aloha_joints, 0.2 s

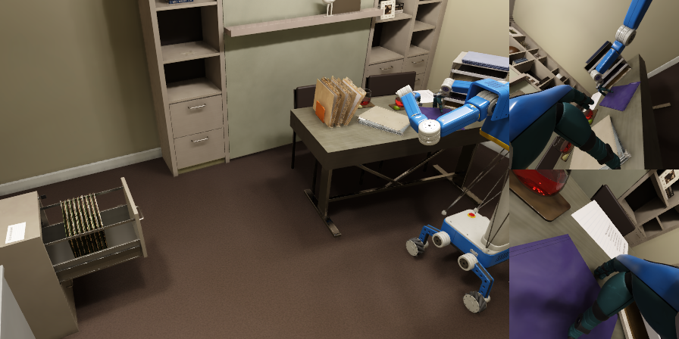R joints 56 26 -47 46 28 -68 50, 730 -240 392, -18 -11 -98, 91 -38 -13, 96, tips 15 -12 123, 21 106 124, 3 105 125. L joints 0 70 5 117 112 -57 -45, 467 271 613, 18 -33 -93, -45 81 -37, 96, tips 15 12 123, 21 -106 124, 4 -106 125. Torso joints 606. Base. Camera -1127 1982 1629, 76 -33 -56, -41 -91 -1
[0.002, 1.220, 0.087, 2.036, 1.958, -0.995, -0.781, 1.00, 0.015, 0.012, 0.123, 0.021, -0.106, 0.124, 0.004, -0.106, 0.125, 0.980, 0.451, -0.822, 0.801, 0.496, -1.193, 0.872, 1.00, 0.015, -0.012, 0.123, 0.021, 0.106, 0.124, 0.003, 0.105, 0.125, 0.606, 0.000, 0.000, 0.000]

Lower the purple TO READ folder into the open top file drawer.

[0.007, 1.220, 0.082, 2.033, 1.957, -0.996, -0.780, 1.00, 0.015, 0.012, 0.123, 0.021, -0.106, 0.124, 0.004, -0.106, 0.125, 0.982, 0.448, -0.818, 0.787, 0.509, -1.189, 0.856, 1.00, 0.015, -0.012, 0.123, 0.021, 0.106, 0.124, 0.005, 0.107, 0.125, 0.606, 0.000, 0.000, 0.000]
